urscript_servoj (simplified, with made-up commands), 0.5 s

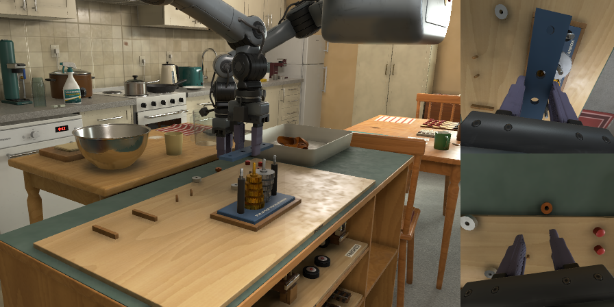R joints 77 26 -113 65 -60 1 -59, 551 -230 80, -1 0 -100, 18 -98 0, 40. L joints 87 6 -112 109 -70 -10 -78, 320 -6 171, 0 0 -100, -100 1 0, 39. Torso joints 769. Base. Camera -235 882 425, 55 -80 -25, -82 -57 1
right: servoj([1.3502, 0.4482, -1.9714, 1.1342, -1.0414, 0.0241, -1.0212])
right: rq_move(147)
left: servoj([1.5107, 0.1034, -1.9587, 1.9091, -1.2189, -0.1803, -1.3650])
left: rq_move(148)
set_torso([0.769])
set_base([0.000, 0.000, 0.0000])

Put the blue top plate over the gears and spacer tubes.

right: servoj([1.2931, 0.3419, -1.9622, 0.8232, -1.0342, 0.1171, -0.9878])
left: servoj([1.5101, 0.1036, -1.9573, 1.9106, -1.2191, -0.1809, -1.3643])
left: rq_move(181)
set_base([0.000, 0.000, 0.0001])
